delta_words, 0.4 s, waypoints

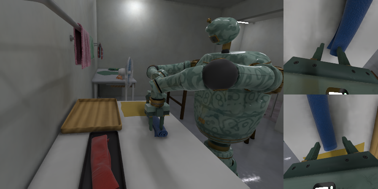R 85 327 832, -13 99 -4, -97 -13 -22, 72. L 89 345 671, 3 100 2, 97 -4 23, 42. Base. Camera 386, 1 26 97, 100 -6 0

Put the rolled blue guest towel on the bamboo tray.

R right 5 down 33 away 1 tipnear 1 tipleft 3 L right 0 B500500500
